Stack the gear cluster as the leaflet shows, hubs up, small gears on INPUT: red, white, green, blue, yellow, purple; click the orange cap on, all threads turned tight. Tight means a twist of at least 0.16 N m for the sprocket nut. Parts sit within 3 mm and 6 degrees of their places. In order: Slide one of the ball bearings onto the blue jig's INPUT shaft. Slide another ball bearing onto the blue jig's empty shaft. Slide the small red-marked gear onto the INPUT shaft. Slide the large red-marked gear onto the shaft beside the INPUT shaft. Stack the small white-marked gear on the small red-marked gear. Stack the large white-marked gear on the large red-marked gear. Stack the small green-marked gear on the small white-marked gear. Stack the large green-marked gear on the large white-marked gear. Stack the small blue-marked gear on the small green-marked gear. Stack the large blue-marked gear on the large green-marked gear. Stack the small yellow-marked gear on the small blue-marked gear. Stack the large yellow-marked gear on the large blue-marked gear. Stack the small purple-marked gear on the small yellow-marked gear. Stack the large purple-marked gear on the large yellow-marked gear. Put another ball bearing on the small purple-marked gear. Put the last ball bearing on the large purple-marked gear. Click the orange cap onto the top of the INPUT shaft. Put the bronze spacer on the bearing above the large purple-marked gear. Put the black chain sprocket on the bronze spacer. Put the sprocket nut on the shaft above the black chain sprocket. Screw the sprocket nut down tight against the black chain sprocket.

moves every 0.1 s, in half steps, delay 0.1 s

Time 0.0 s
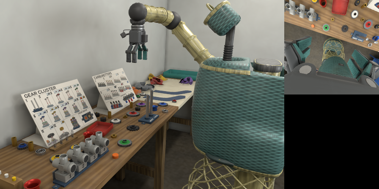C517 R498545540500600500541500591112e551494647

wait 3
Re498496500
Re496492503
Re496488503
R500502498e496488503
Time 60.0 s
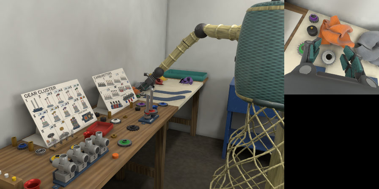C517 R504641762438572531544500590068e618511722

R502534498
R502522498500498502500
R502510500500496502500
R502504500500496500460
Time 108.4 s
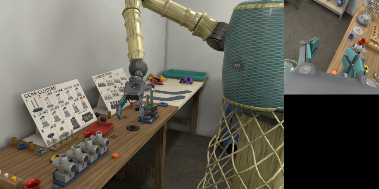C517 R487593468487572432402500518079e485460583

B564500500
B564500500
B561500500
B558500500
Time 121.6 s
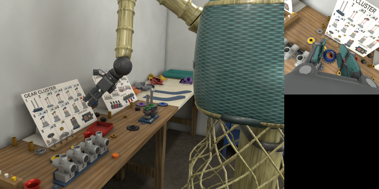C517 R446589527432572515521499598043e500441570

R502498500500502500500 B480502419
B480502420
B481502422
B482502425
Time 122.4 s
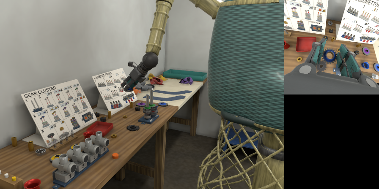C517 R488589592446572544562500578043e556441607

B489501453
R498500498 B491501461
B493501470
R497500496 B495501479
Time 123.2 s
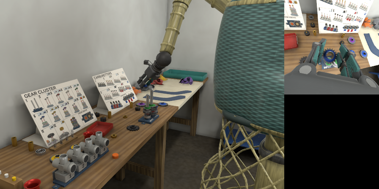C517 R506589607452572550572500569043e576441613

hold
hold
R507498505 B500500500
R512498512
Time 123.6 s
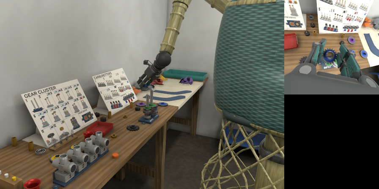C517 R507589608452572551573500569043e576441613

R520498523
R525498531
R525498529500498500500
R519500519
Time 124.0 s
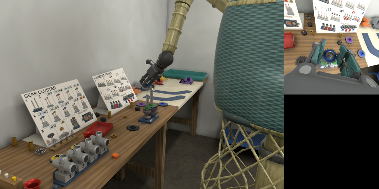C517 R511589613452572550572500570043e580440617

R512502512
R505502505
R502502502
R502500502
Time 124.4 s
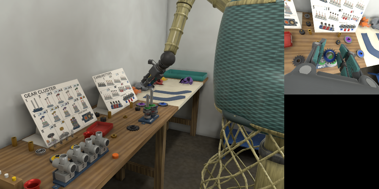C517 R513590615452572550572500570043e582440619

hold
hold
hold
R499508490
R497518482
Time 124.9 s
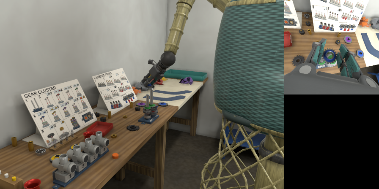C517 R513590615452572550572500570043e581441619

R496532474
R494542473
R495540482500500502500
R499534492e484536515
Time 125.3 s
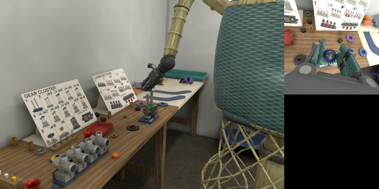C517 R512597610452572550572500570043e574448618

R502526498
R502526500
R500540500
R500558498
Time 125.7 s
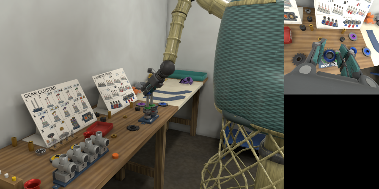C517 R512604610451572550572500570043e571456621

R500568498
R502568500
R502552500498500500500e484554517
R502532498e492534511
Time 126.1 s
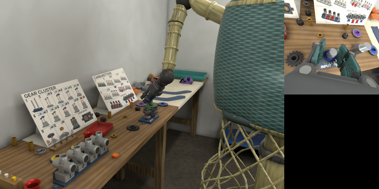C517 R512619610451572550572500570043e565469623

R500514498e497516505
R500506498500500500510
R500502498500500500508
hold
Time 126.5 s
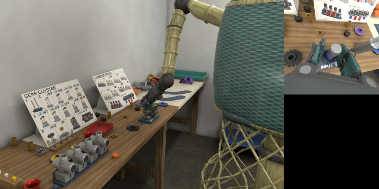C517 R512622610451572550572500569043e565471624

hold
hold
hold
hold
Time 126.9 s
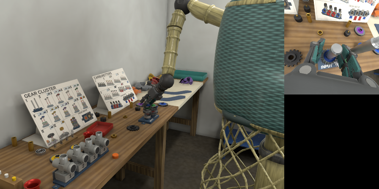C517 R512622610451572550572500570051e565471624

hold
R500488500
R500472500502500498500
R502448500
R500424500
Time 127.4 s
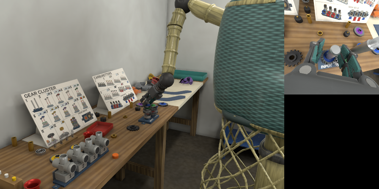C517 R512618610452572550572499570051e566465622

R500408500
R500406502e546414485
R500422502
R503442510500500500540
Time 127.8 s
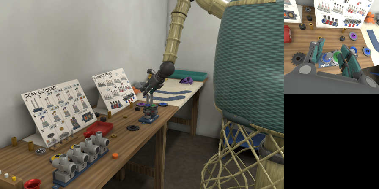C517 R512599610452572550572499570051e575447619

R511462531500498500500
R519476556500496500500
R530488580500496500500
R536496594500496500500
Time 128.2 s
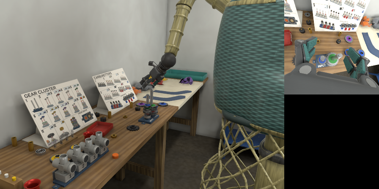C517 R515591618451572549570499571091e586441624

R537500598500494500500e577504565
R534500594500494500500
R530502580500496500500
R526506563500496500500
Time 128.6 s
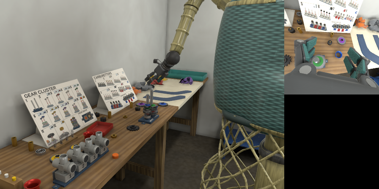C517 R523591639449572547567500574091e601442636

R520522552
R518538552500498500500
R521556560500496500500
R526568567500496502500
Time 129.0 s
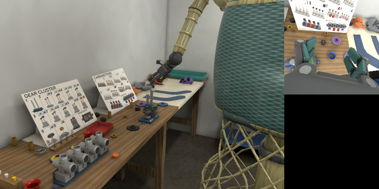C517 R528597651448572545566500575091e608450645

R529572570500496502500e540574563
R529570569500496500500e541574557
R527570569502496500500
R527572569500496500500
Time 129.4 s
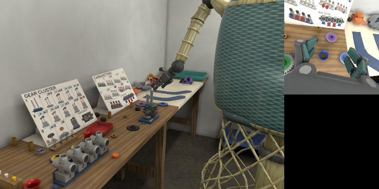C517 R534613666446572544563500578091e616466658

R527572571500496500500
R527570569500496500500
R526564563500496500500
R523556557500496502500
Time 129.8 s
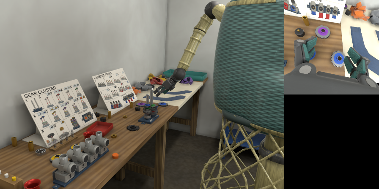C517 R540629682445572542561500580091e623480666

R517546546
R513536534500498500500
R509524521
R504512512
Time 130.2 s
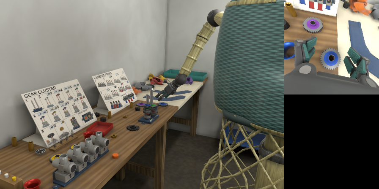C517 R544639691444572541559500581091e628489669

hold
R500500502
R500500500
hold
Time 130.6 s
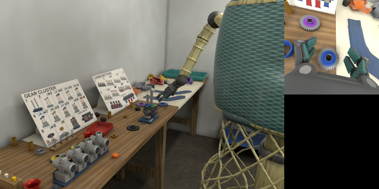C517 R544640693444572541559500581091e629490670

hold
hold
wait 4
R500506498
R502514498e507518505
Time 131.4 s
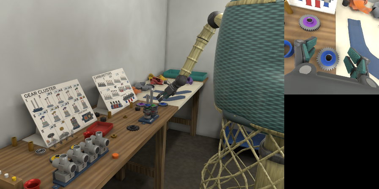C517 R544640693444572541559500581091e629491670

R502524498
R502530500500498502500
R500528500
R500520500
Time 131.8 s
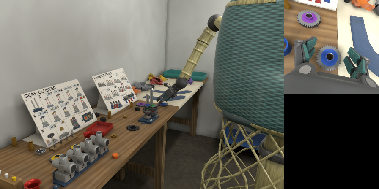C517 R544646693443572541558500581091e630497671

R499510496500498500500
R499502496500496500460
R500500500500500500460
R500500500500504500460
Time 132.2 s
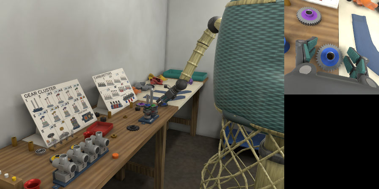C517 R545648692443572540557500582077e630499671

R498500498500502500490
R498500498500500500490
R500500500500500500490
hold
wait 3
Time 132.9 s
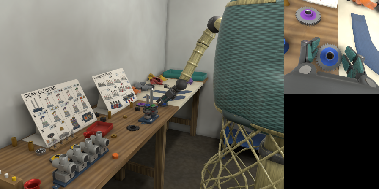C517 R545648692443572541558500581077e630498671

hold
R497486496
R495470493500498500500
R487444478502490500500
R480424461502482500500
R471416442500474500500
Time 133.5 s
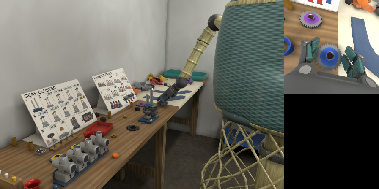C517 R543640689441571538554500584077e631489670

R465418430500468500500
R463420427500466500500
R463420427500466500500
R460418425500464500500e520450487
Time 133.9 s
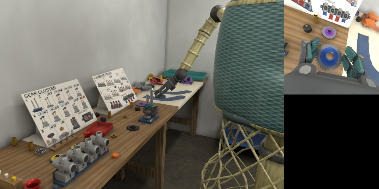C517 R535623675434572524533499594077e633475666

R460418425500464500500
R462420425498466500500
R462420425498466500500
R462422425500464500500
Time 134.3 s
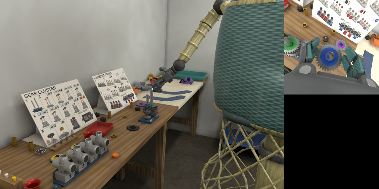C517 R527606659431572506508500600077e636465663

R460424423500464500500
R462436421500464500500
R462450423500464502500
R466466432498466502500
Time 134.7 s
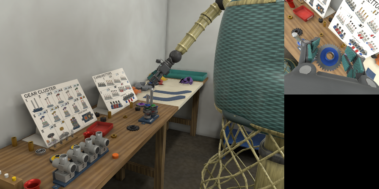C517 R519591642432572488482499598077e637461661

R469478444498472500500
R477484455498478500500
R482490462500482500500
R488492474500490502500
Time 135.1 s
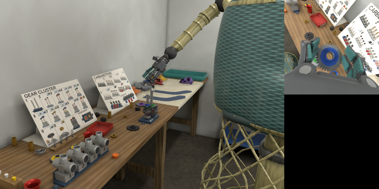C517 R513587631436572474463500593077e636465663

R492494485500494502500
R497496492
hold
hold
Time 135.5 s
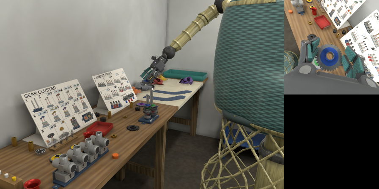C517 R511587628436572472459500591077e636466663

hold
hold
R509500491500500498500
R517502481
R528508473
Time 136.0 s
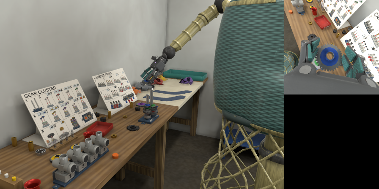C517 R512587627437572472459500591077e635465663

R534514469
R523524476
R510532488500498498500
R501530496
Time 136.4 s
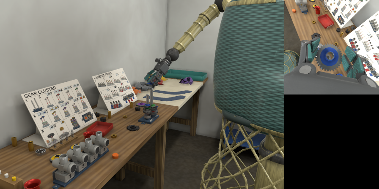C517 R518592621437572472459500591077e634466663

R500522500
R502516500
R502516498
R500524498
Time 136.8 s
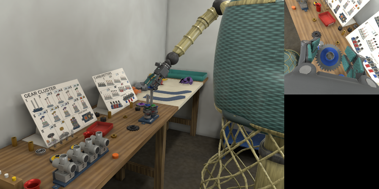C517 R518597621437572471458500591077e633470664

R498536500
R500556500
R500570498
R500576500
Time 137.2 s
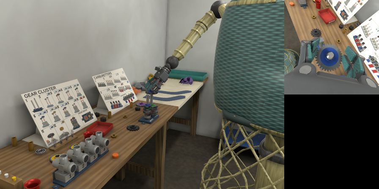C517 R518607621437572471458500591077e629479667

R500572500
R502552498
R502528498
R502512500
